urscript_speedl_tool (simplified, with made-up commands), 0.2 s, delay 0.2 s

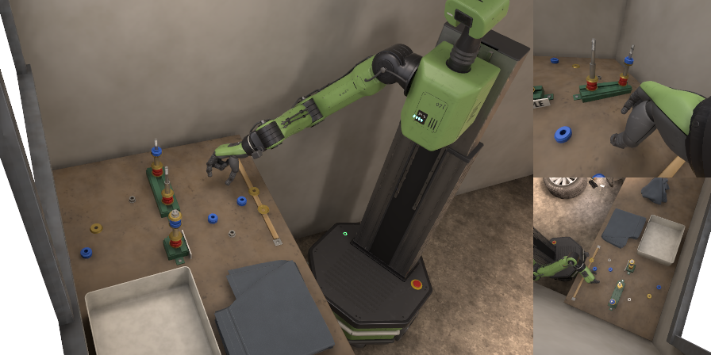R -9 1231 1134, -20 94 -28, -92 -7 39, 29, tips 15 16 125, 15 77 125, 6 44 74, -10 40 66. Base. Camera 2109, 8 73 68, 99 -11 0

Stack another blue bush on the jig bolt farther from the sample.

speedl(in_tool([-0.020, -0.129, 0.052, 0.22, 0.22, -0.10]), a=5)
rq_move(178)
set_thumb([0.000, 0.000, 0.000])
set_index([0.000, 0.000, 0.000])
set_middle([0.000, 0.000, 0.000])
set_ring([0.000, 0.000, 0.000])
set_base([0.000, 0.000, 0.00])
